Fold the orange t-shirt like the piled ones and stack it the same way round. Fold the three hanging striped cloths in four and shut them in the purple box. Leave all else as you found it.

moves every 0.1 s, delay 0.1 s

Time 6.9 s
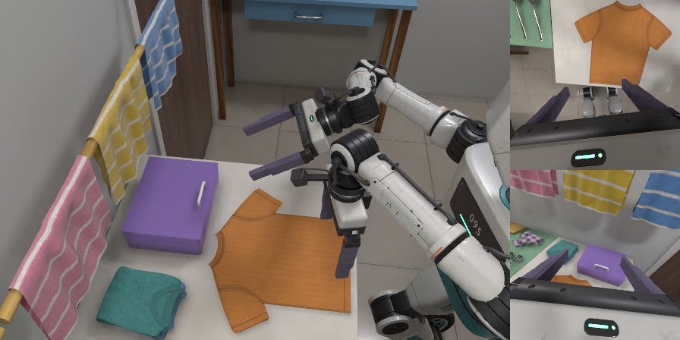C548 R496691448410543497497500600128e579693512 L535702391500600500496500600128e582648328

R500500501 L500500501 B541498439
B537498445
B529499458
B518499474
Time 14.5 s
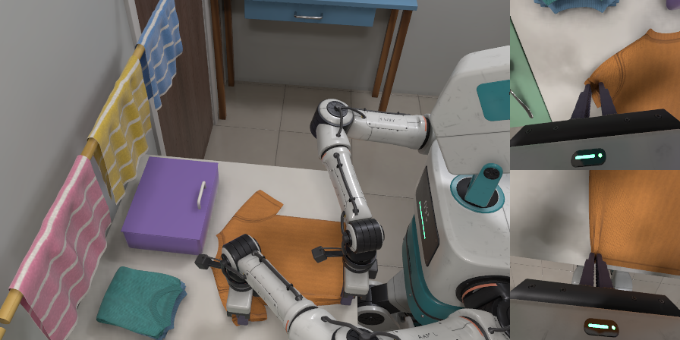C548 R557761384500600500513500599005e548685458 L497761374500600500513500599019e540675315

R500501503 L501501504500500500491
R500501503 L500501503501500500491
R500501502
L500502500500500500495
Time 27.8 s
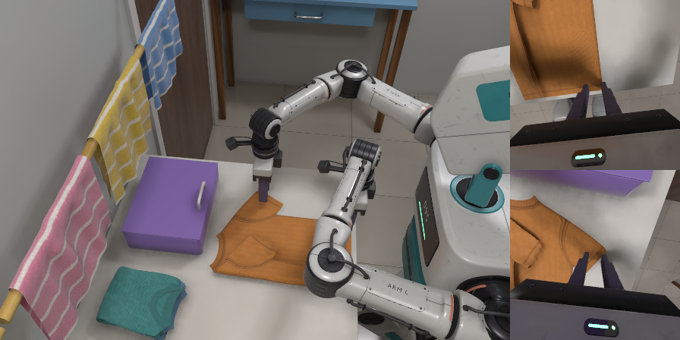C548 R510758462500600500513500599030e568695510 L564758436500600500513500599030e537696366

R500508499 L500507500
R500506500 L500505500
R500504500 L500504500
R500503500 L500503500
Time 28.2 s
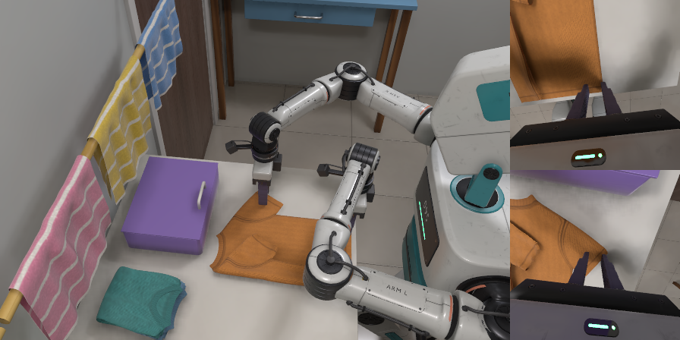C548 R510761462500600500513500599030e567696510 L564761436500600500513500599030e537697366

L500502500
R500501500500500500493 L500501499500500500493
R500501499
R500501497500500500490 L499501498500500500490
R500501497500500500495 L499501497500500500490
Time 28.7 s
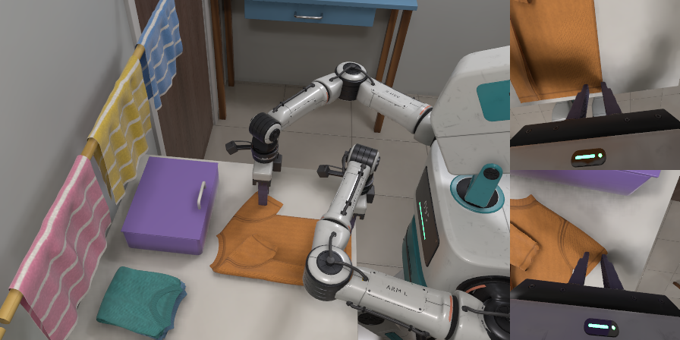C548 R510761461500600500513500599020e567696510 L564761435500600500513500599020e537698365

R500501497500500500490 L499501496500500500490
R500501497 L499501496
R499501497500500500497 L499501497500500500497
R499501497 L500501497
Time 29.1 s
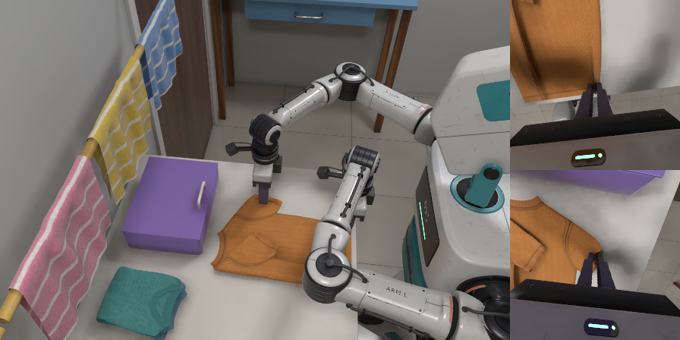C548 R510761460500600500513500599005e567696509 L564761434500600500513500599005e537698364

R500502497500500500495 L500501497
R500501497 L499501497
R499501497 L499501497
hold
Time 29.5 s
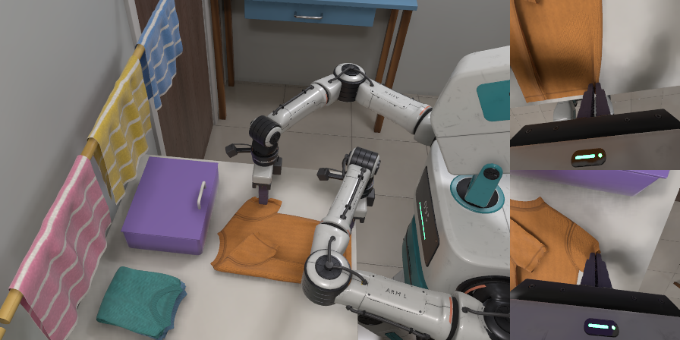C548 R510761459500600500513500599003e566696508 L564761433500600501513499599005e536698363

R500501499
L500501499
hold
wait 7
R500495499501500499500 L499498499501500499500
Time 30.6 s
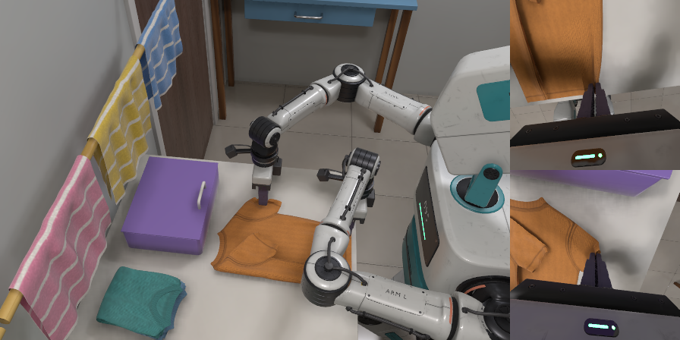C548 R509761458500600500513500599003e566696508 L564761432500600501513499599005e536698363

R500489498502500499500 L499494499503500499500
R499485497502500500500 L500493499505500499500
R499485496502500500500 L500493500505500500500
R499484493504500501500 L500493499506500499500
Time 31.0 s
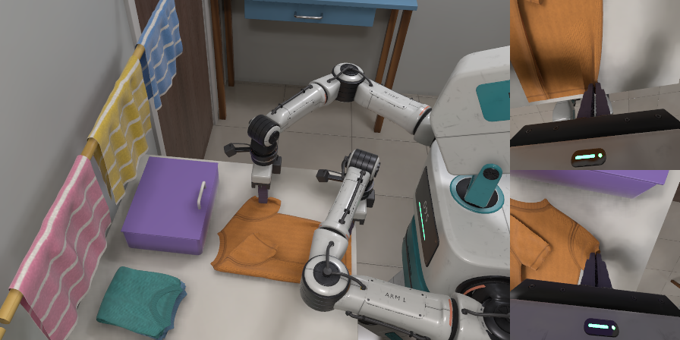C548 R509756457500600503513497599003e564693506 L564759432501600506513494599005e535698358

R499484491505500501500e493486488 L500493498508500499500
R498483487506500501500 L499494497509500499500
R498483485506500501500 L499495497509500499500
R498486483505500502500 L500496496509500498500
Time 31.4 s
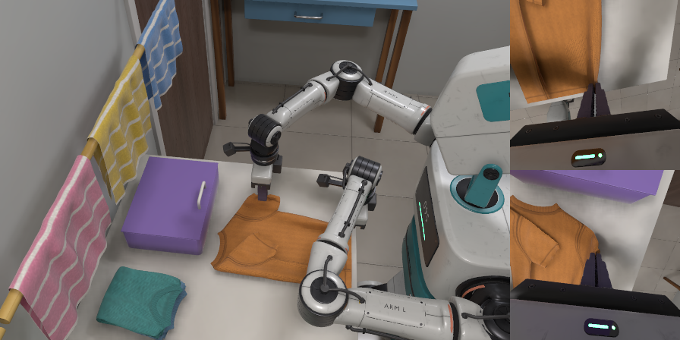C548 R509749452499599511513490599003e560687499 L564756431502598518513482598005e533700349

R498489482505500502500 L500496496509500498500
R497492480506500502500 L500497496509500499500
R497493479506501502500 L499498495509500499500
R497495478506501501500 L499498494508500499500
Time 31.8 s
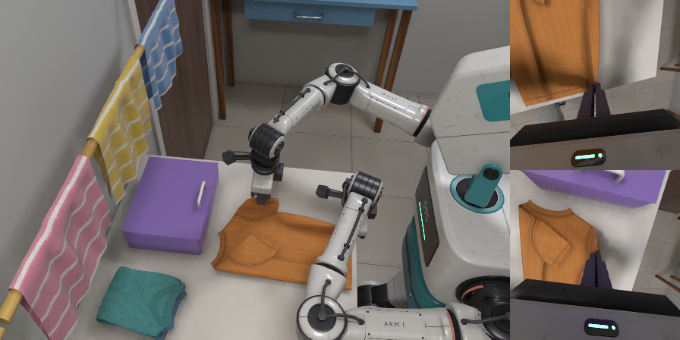C548 R507744444496598519514482597003e555684489 L564754429504595532512468594005e532704338

R497496476506500501500e490492470 L499498494508500499500
R497498476506500502500e492487468 L500499494509500498500
R497499477507500502500e495486468 L500500494509500498500
R497501478506501502500e495491468 L499500495509500499500
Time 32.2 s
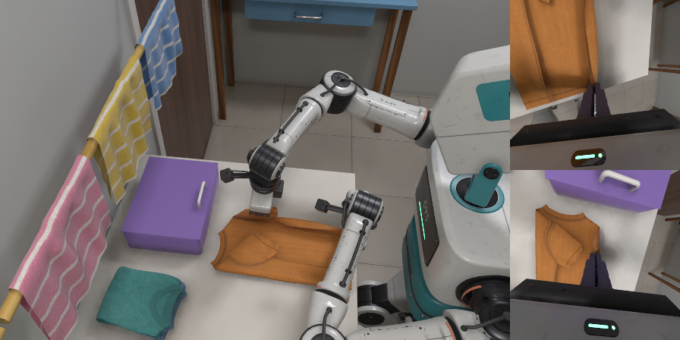C548 R506743434494596529515472595003e552679475 L563754427506589544511455589005e534709326

R497503479506501502500 L499500495509500499500
R498507480507500502500 L500502494509500499500
R498510480507500501500 L499502493509500499500
R498511483507501501500 L499502494509500499500
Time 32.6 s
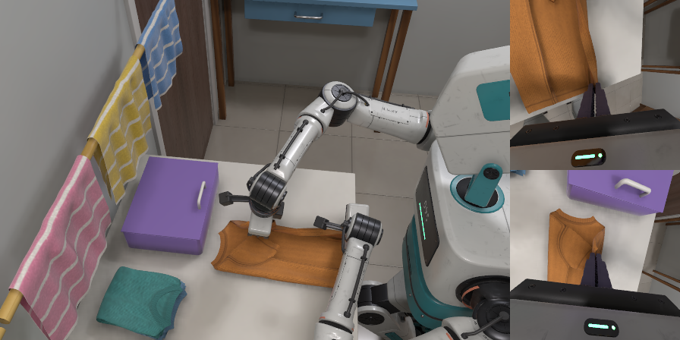C548 R505745424492592538517463591003e550680460 L563754424507582556510443582005e538716314

R498512485507501502500 L499503495508500499500
R498513487506501502500 L500503495508500499500
R498513490505501501500 L500503495507500499500
R499514492504500501500 L499504496507500499500
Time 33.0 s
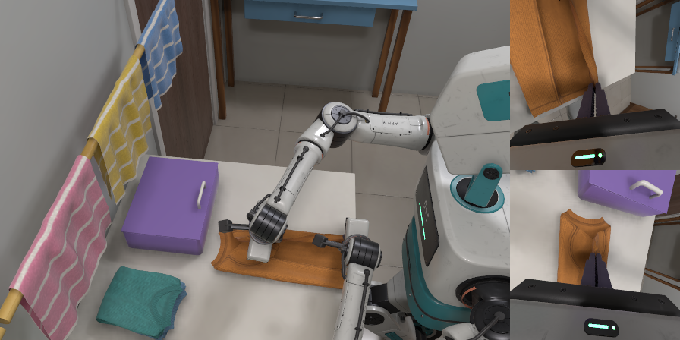C548 R504750418492588547519455587003e549684448 L563755421508574566510433574005e543721304

R499514494504500501500 L499504497506500499500
R499509496
L500501500501500500500
hold
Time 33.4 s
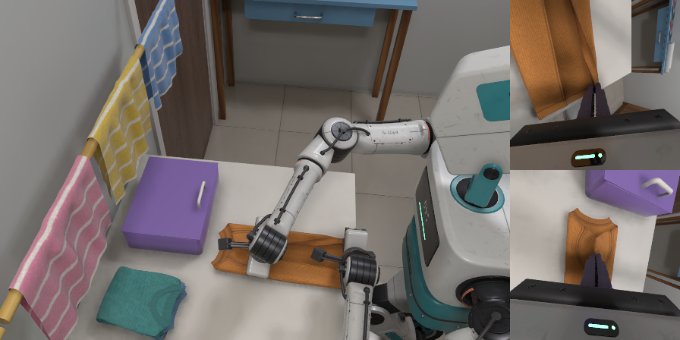C548 R504755415491585552520451585003e549687444 L562756420509570571509428569005e547724299

hold
R500499500498500499532 L500499500498500500525
R500499500496500500500 L500498500495500500500e491490509
R500500500492499501500 L500498500491500501500e485484518
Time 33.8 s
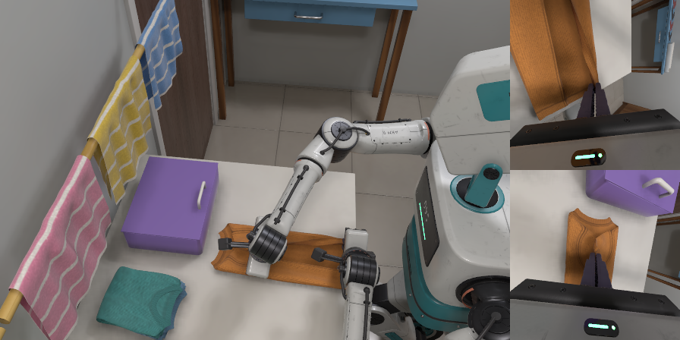C548 R504755416491586549520453586003e549687446 L562756420509571570509429570009e545722301

R500500500488498500500 L500499499487500502500
R500499500487498500500 L500500499484500502500
R500499499487497501500 L500500498484500502500
R500501498486497501500e502498533 L500500498484500502500
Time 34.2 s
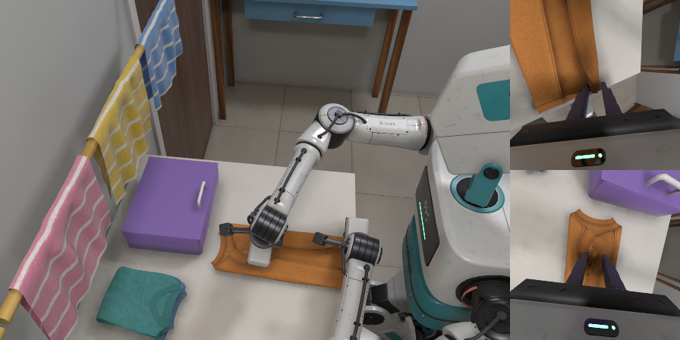C548 R504755415489594534517469593035e548685460 L562756420507584554511446583030e537713315

R500503498485498500500 L500501498483500502500
R500503497484498500500 L499501498483500502500
R500502496485498500500 L499501496484500502500
R499502493489499500500 L500501495487500502500
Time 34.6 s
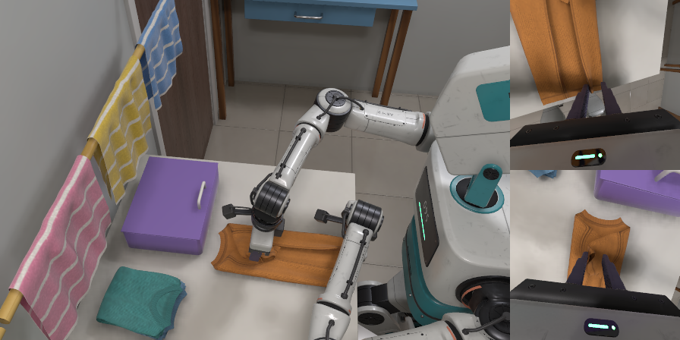C548 R504756414487599511514491599035e550687474 L562756419504595531512469594030e533704331

R499501490494499500500 L499501494491500502500
R499501487496499500500 L499501492493500501500
R498501484497500499500 L499501490493500501500
R497501483497500499500 L499501489492500501500
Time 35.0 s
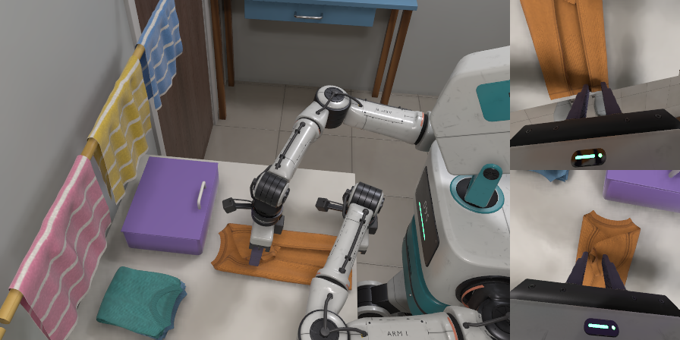C548 R503756409487599501513501599035e549689473 L562757416502599517512483598030e532700336

R498500482496499500500 L498501488492500501500
R498500483496499500500 L498500487493500501500
R498501485496500500500e498500492 L498500486493500501500
R498501489496500500500 L498501486492500501500
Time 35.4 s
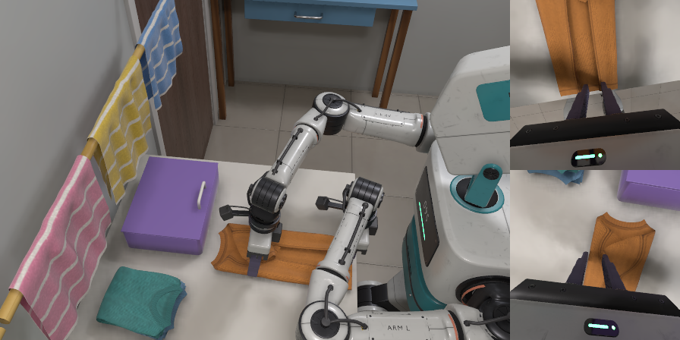C548 R502756402488599495512506599035e548690469 L561757410500600505513495599030e532697338

R499499493497499500500 L498500486493500501500
R499497497498500499500 L498497485496500500500
R499492499499500498500 L497493485
R498486502 L495487484501500500500
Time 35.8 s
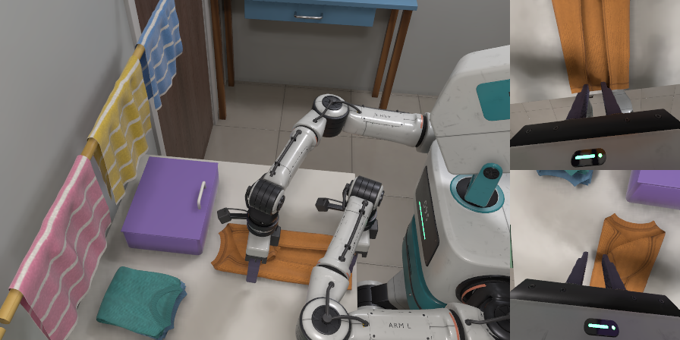C548 R501755399489599491512510599035e548690469 L560756404500600497513503599030e532696335

R497482504500500499500 L494482483502500500500
R496479505 L494479483
R497478506500500498500 L494479484501500500500
R498486505 L496487490
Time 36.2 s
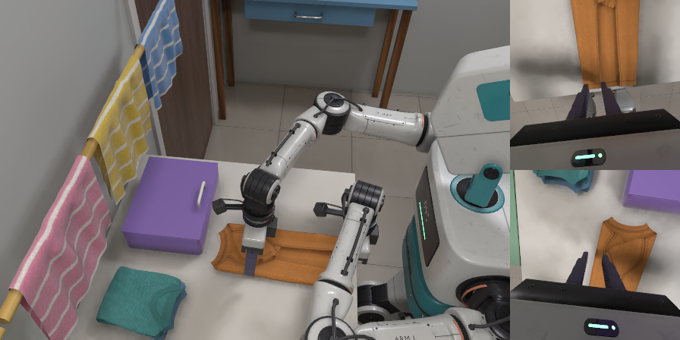C548 R500747401491599491512510599035e549687469 L557748396500600500513500599030e534692325

hold
L500500500
hold
R500499501500499500500 L499500500500501500500
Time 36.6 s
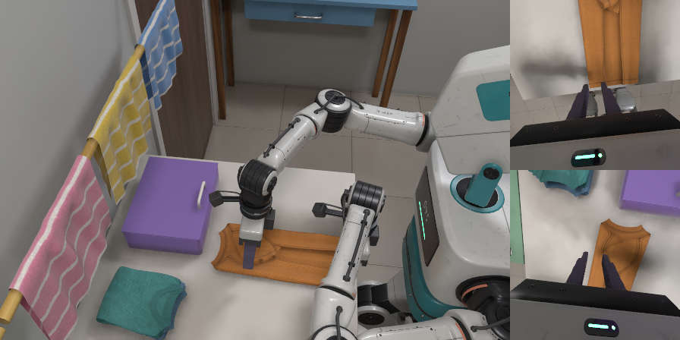C548 R500745402492599491512510599035e549686469 L557746395500600500513500599030e534692324

R499499507500494501500 L494499500500506500500
R497498514501489501503 L488497500500511500508
R496499518501486501500 L483497500501515500500
R496500519500484502500 L479497499502517500500
